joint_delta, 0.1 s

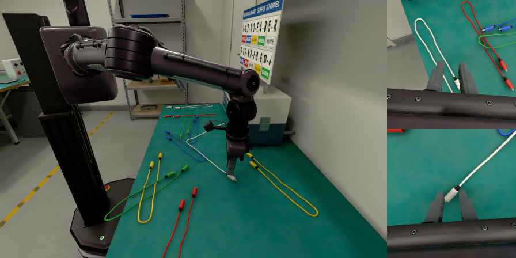R joints 106 67 -125 76 -75 14 -55, 462 -490 44, -7 4 -100, 44 90 1, 24. L joints 102 74 -106 117 -49 2 88, 512 219 137, 41 -40 -82, -70 -71 0, 23. Torso joints 637. Base. Camera 189 -916 449, 29 84 -46, 94 -34 -2

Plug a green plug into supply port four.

R511500525485444534631500 L507441480505520522474500 B500500500
